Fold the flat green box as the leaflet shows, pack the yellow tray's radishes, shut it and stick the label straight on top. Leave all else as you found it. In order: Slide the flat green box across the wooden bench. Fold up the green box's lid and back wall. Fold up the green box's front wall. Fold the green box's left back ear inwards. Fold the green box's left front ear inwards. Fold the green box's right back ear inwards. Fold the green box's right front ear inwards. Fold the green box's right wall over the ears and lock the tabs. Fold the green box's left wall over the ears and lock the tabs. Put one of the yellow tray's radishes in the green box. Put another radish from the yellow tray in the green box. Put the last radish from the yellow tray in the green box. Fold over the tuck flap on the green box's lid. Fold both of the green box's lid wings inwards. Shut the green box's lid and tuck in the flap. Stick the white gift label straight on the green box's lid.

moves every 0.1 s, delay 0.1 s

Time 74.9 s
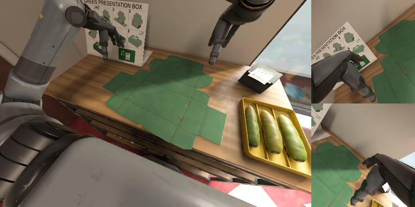C555 R547545336500600500536500593096t517487622i529606624m506607625r482607621e607525264 L450562368500600499464499407096t517513622i529394623m506393625r482393621e388569297 E521555

hold
R500498500 L500498500
R500494500e500494500 L500494500e500494500
R500488500e500488500 L500488500e500488500
R500483499e500483500 L500483499e500483500
R500478499e500480500 L500478499e500480501
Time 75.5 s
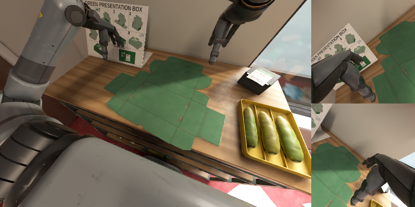C555 R547544336500600500536500593096t517487622i529606624m506607625r482607621e607525264 L450562367500600499464499407096t517513622i529394623m506393625r482393621e388569297 E521555

R500475500e499478500 L500475500e500477502
R500478500e499479500 L500478500e500479501
R500481500e500481500 L500480500e500481500
R500480500e500481500 L500480500e500481500
R500481500e500481500 L500481500e500481500
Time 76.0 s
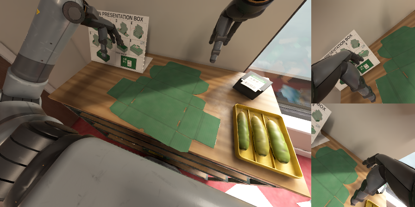C555 R547543336500600500536500593096t517487622i529606624m506607625r482607621e607524264 L450560367500600499464499407096t517513622i529394623m506393625r482393621e388568298 E521555

R500482500e500482500 L500482500e500482499
R500481500e500481500 L500481500e500481500
R500481500e500481500 L500481500e500481500
R500481500e500481500 L500482500e500481500
R500482499e501482500 L500482500e500482499
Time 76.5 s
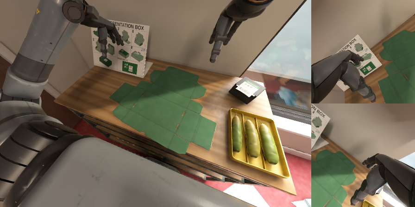C555 R547543336500600500536500593096t517487622i529606624m506607625r482607621e607524264 L449560368500600499464499407096t517513622i529394623m506393625r482393621e388568298 E521555

R500480499e500480500 L500480500e500480500
R500481500e500480500 L500480499e500480500
R500480500e500480500 L500480499e500480500
R500480500e500480500 L500480500e500480500
R500480500e500480500 L500480500e500480500
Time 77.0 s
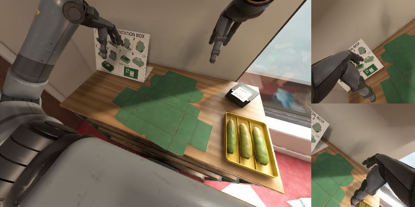C555 R547543336500600500536500593096t517487622i529606624m506607625r482607621e607524264 L449560368500600499464499407096t517513622i529394623m506393625r482393621e388568298 E521555

R500480500e500480500 L500480500e500480500
R500481500e500481500 L500481500e500481500
R500484500e501483500 L500484500e500483499
R500490500e502486499 L500490500e500487497
R500495500 L501496500
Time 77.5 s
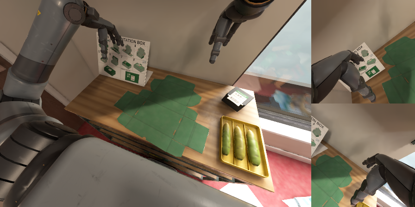C555 R547544336500600500536500593096t517487622i529606624m506607625r482607621e607526265 L449561368500600499464499407096t517513622i529394623m506393625r482393621e388569298 E521555

hold
hold
hold
hold
E499500
E484502
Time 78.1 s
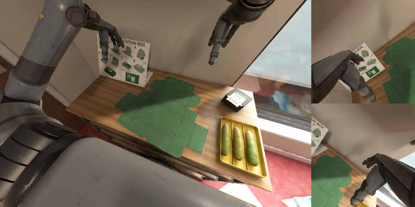C555 R547545336500600500536500593096t517487622i529606623m506607625r482607621e607525264 L450562368500600499464499407096t517513622i529394623m506393625r482393621e388569297 E521555

E457506
E431509
E422511
E436509
hold
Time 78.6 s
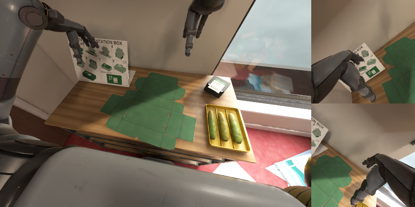C557 R522544346500600500514500599096t517487622i529606624m506607625r482607621e597524289 L420562354500600499486499401096t517513622i529394623m506393625r482393621e376568271 E508557

hold
hold
hold
hold
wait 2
B499500498
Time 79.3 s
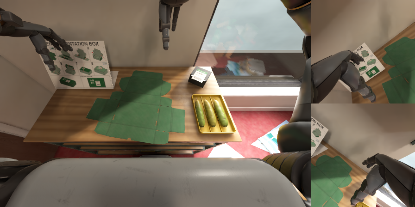C558 R507544348500600500501500600096t517487622i529606624m506607625r482607621e589524302 L405561343501600499499499400096t517513622i529394623m506393625r482393621e372568255 E500558

B498500491
L500499499 B495500481
R501500499 B493500470
R503500499 L502499499 B490500462
L502499500 B488501453
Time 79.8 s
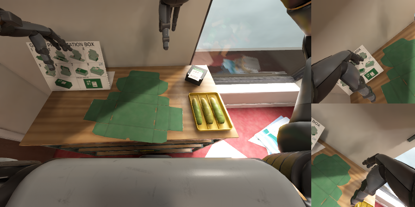C558 R507544348500600500501500600096t517487622i529606624m506607625r482607621e590524300 L405561343501600499499499400096t517513622i529394623m506393625r482393621e373568256 E500558

B486501446
R501499499 L501499500 B484501439
B482501434
L501500499 B481501428
B480501424
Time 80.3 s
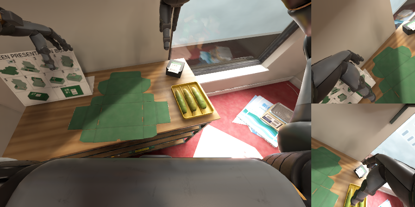C558 R507544348500600500501500600096t517487622i529606624m506607625r482607621e591524298 L405561343501600499499499400096t517513622i529394623m506393625r482393621e373568258 E500558

B479502421
B478502418
B478502418
B479502420
B479502421
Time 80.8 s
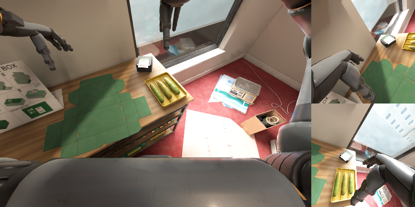C558 R507544348500600500501500600096t517487622i529606623m506607625r482607621e591524298 L405561343500600499499499400096t517513622i529394623m506393625r482393621e373568258 E500558

B480502424
B481502428
B482502434
B484501440
B486501447
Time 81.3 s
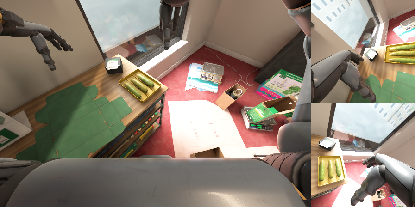C558 R507544348500600500501500600096t517487622i529606623m506607625r482607621e590524300 L405561343500600499499499400096t517513622i529394623m506393625r482393621e373568257 E500558

B488501454
L498500500 B490501461
R499500500 B492501470
B494501480
B497501490
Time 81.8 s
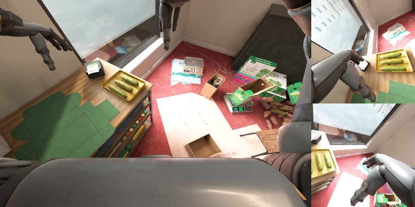C558 R507544348500600500501500600096t517487622i529606623m506607625r482607621e589524302 L405561343500600499499499400096t517513622i529394623m506393625r482393621e372568255 E500558

R498500500 L498501500 B499501499
L498501500 B500501508
B498501517
B497501528
R499499498 B496501537
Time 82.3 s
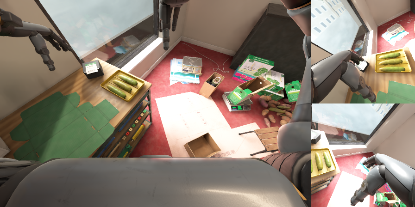C558 R507544348500600500501500600096t517487622i529606623m506607625r482607621e589524302 L405561343500600499499499400096t517513622i529394623m506393625r482393621e372568255 E500558

L499499498 B495500547
R498500500 L498500499 B493500554
B493500561
B492500567
L500499499 B491500573
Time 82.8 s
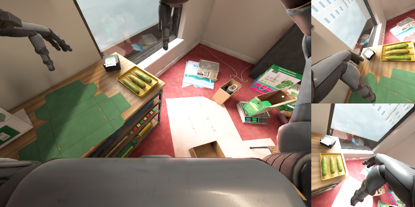C558 R506544348500600500501500600096t517487622i529606623m506607625r482607621e586524304 L404561342501600499499499400096t517513622i529394623m506393625r482393621e372568251 E500558

R499499499 B491500578
R499499499 B491500582
L499500499 B490500584
B489500585
B489500586
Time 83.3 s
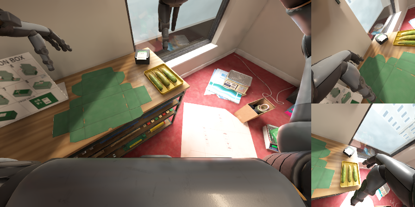C558 R506544348500600500501500600096t517487622i529606624m506607625r482607621e586524305 L404561342501600499499499400096t517513622i529394623m506393625r482393621e372568250 E500558

B490500586
B490500584
B490500580
B491500575
B492500570
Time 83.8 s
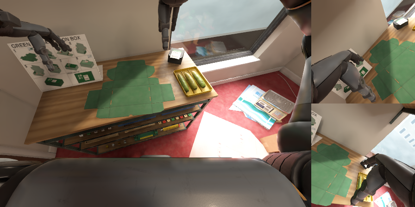C558 R506544348500600500501500600096t517487622i529606623m506607625r482607621e586524305 L404561342501600499499499400096t517513622i529394623m506393625r482393621e372568251 E500558

B492500564
R501500500 L501500501 B493500556
B494500548
B495500539
B496500530
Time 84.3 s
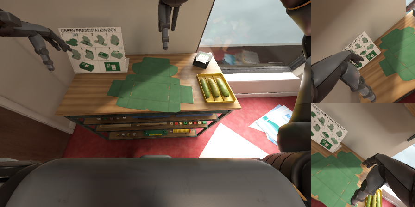C558 R506544348500600500501500600096t517487622i529606623m506607625r482607621e588524303 L404561342501600499499499400096t517513622i529394623m506393625r482393621e373568255 E500558

R502500500 L502499500 B497501520
B498501510
R502500500 L502500501
hold
hold
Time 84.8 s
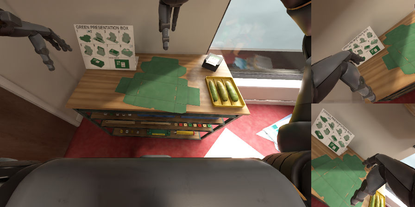C558 R507544348500600500501500600096t517487622i529606623m506607625r482607621e589524303 L405561343501600499499499400096t517513622i529394623m506393625r482393621e372568255 E500558

hold
hold
L501506500499502500500 B500500500
L503513501498505500500
L505524502497509500500
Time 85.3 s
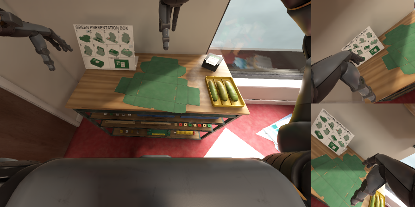C558 R507544348500600500501500600096t517487622i529606624m506607625r482607621e589524303 L405563343500600498497498400096t517513622i529394623m506393625r482393621e373569255 E500558

L507533502495512500500
L508539502494514499500
L509541502494515499500
L509543503494516500500
L509543503494516500500
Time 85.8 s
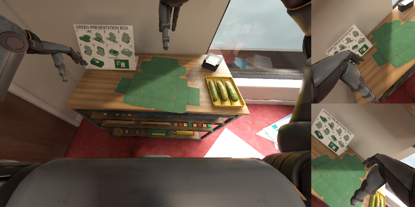C558 R507544348500600500501500600096t517487622i529606623m506607625r482607621e589524302 L409582343500599488473489404096t517513622i529394623m506393625r482393621e375575253 E500558

L509543503494516499500
L509542503494516499500
L509542503495516500500
L509542502495516500500
L509540502495515499500
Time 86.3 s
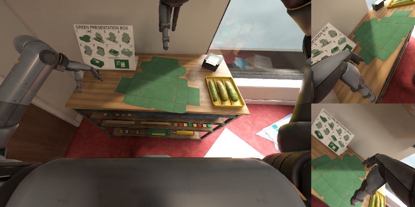C558 R507544348500600500501500600096t517487622i529606623m506607625r482607621e589524302 L414606344495597478445479419096t517513622i529394623m506393625r482393621e377580256 E500558

L508536502495513499500
L506527501496509500500
L504516501498506500500
L502507500
L501502500500501500500
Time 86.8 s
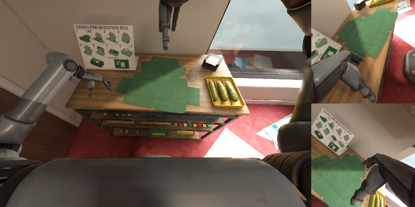C558 R507544348500600500501500600096t517487622i529606624m506607625r482607621e589524302 L417621345491596472431474432096t517513622i529394623m506393625r482393621e380583259 E500558

hold
hold
hold
R499501499499500501500
R495504497498500504500
R489507495496500508500
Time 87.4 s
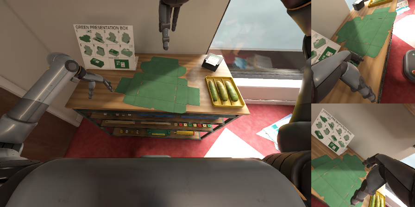C558 R506544348499600499501501600096t517487622i529606623m506607625r482607621e589525303 L417621345491596472431474433096t517513622i529394623m506393625r482393621e380583260 E500558

R483511492493500512500e501509502
R478513489490500516500e502512502
R473514484486501520500e502517503
R469512480483503525500e503523503
R466509477479505529500e506525501
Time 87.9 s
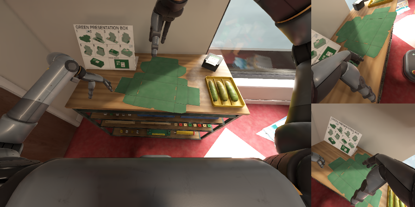C558 R495550342475596485499515599096t517487622i529606623m506607625r482607621e589530304 L417621345491596472431474433096t517513622i529394623m506393625r482393621e380583260 E500558

R465502475474506531500e504527501
R465492472470506533500e504528500
R467480472467507536500e505532498
R473468475464508537500e506531496
R480458482460509538500e506532494
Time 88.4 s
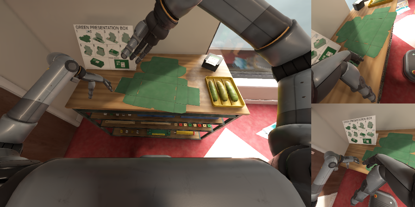C558 R473545326422540452484562577096t517487622i529606623m506607625r482607621e592548304 L417621345491596472431474433096t517513622i529394623m506393625r482393621e380584260 E500558

R489450493455510538500e507533492
R501446508449512538500e506535490
R513450526444513538500e507537487
R526458544440514538500e506538484
R537472558437514536500e505538482
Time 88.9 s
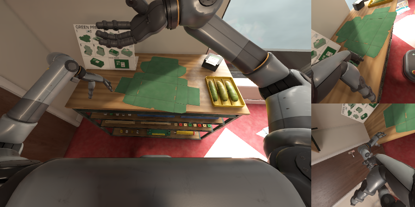C558 R472515332420443482440579516096t517487622i529606623m506607625r482607621e595566298 L417621345491596472431474433096t517513622i529394623m506393625r482393621e380583260 E500558

R545488566439514534500e505535481
R548502568443515532500e505528482
R548517566446516528500
R546536560447516523500
R542556551447515520500e503521483
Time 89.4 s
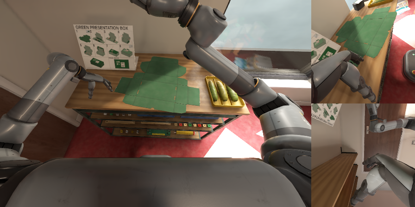C558 R499515369470439573405522479096t517487622i529606623m506607625r482607621e598579289 L417621345491596472431474433096t517513622i529394623m506393625r482393621e380583260 E500558

R537573538446513516500e502522482
R529586522445510512500e502519482
R523592505445508509500e503516482
R527588493447509508500e503515482
R540576489451513507500e504513482
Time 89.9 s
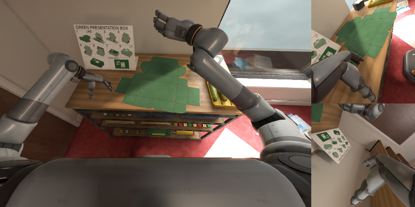C558 R517562383496527596401484500096t517487622i529606623m506607625r482607621e599589279 L417621345491596472431474433096t517513622i529394623m506393625r482393621e380583260 E500558

R553562487456517506500e505510482
R558552483459520506500e506508481
R557545476462520505500e505507482
R552538470465518504500e505507483
R546532467468516504500e504506484
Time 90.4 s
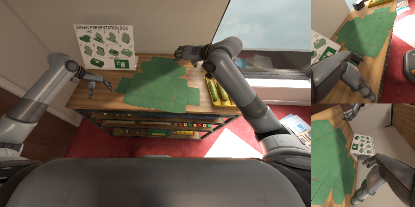C558 R546594370512587548411488544096t517487622i529606623m506607625r482607621e602594268 L417621345491596472431474433096t517513622i529394623m506393625r482393621e380583260 E500558

R541527465470515503500e504504485
R536522465473513502500e504503486
R531516466476512502500e504502487
R527512469479510501500e503502489
R523509472482508501500e502501491
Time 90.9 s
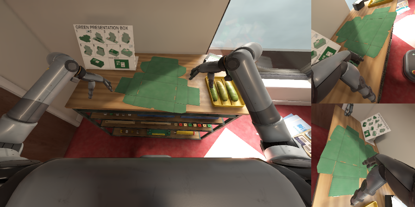C558 R563606350511599501424508565096t517487622i529606623m506607625r482607621e604596261 L417621345491596472431474433096t517513622i529394623m506393625r482393621e380583260 E500558

R518506476485506500500e502501492
R514503481489505500500e502500494
R511502486491504500500e502500496
R507501491494502500500e501500498
R503501496
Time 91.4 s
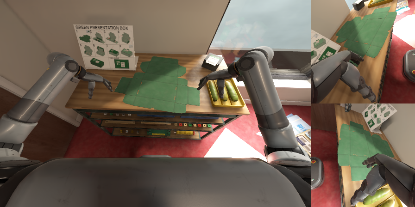C558 R572609337508596475431524569096t517487622i529606623m506607625r482607621e605596257 L417621345491596472431474433096t517513622i529394623m506393625r482393621e380583260 E500558

hold
R500500500
hold
hold
B504500499
B515500497
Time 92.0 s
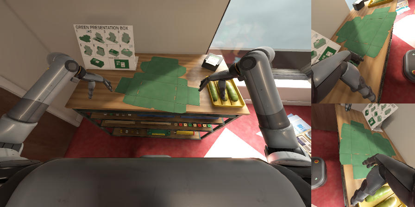C558 R573609336508596472432526568096t517487622i529606623m506607625r482607621e605596256 L417621345491596472431474433096t517513622i529394623m506393625r482393621e380583260 E500558

B531500492
B543499488
B548499485
B543499488
B530499493
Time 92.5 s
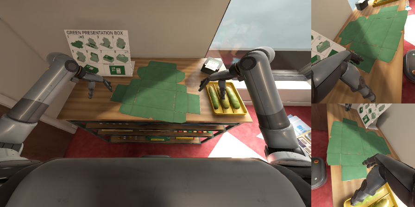C559 R573610335508596472432526568096t517487622i529606623m506607625r482607621e605596255 L417621344491596472431474433096t517513622i529394623m506393625r482393621e380583258 E500558

B513500497
hold
hold
hold
hold
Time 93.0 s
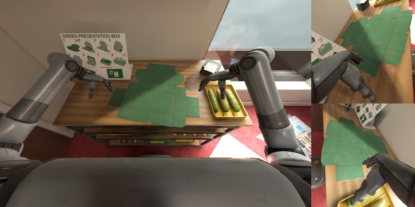C558 R573609336508596473432526569096t517487622i529606623m506607625r482607621e605596257 L417620345491596473431474432096t517513622i529394623m506393625r482393621e380583261 E500558

hold
hold
hold
hold
hold
